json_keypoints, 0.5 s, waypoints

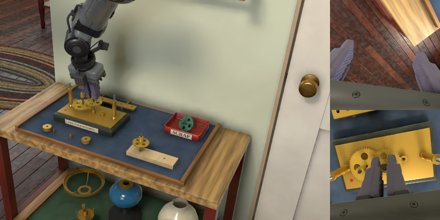R 390 -364 108, 34 -3 -94, -8 -100 0, 12. L 393 -11 218, -2 -16 -99, -79 -60 11, 94. Base. Camera -637 -917 723, 83 26 -50, 33 -94 6
{"right": {"points": [350.0, -360.4, 221.4, 391.6, -347.5, 108.4, 389.1, -379.5, 108.4]}, "left": {"points": [395.5, 8.0, 336.1, 347.8, -44.9, 223.9, 438.3, 23.2, 211.3]}, "base": [0.0, 0.0, 0.000]}

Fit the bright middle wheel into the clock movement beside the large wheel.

{"right": {"points": [349.8, -360.6, 212.5, 392.0, -341.7, 99.6, 388.6, -385.7, 99.5]}, "left": {"points": [395.5, 8.3, 336.0, 347.9, -44.7, 223.9, 438.4, 23.5, 211.2]}, "base": [-0.1, 0.0, 0.000]}
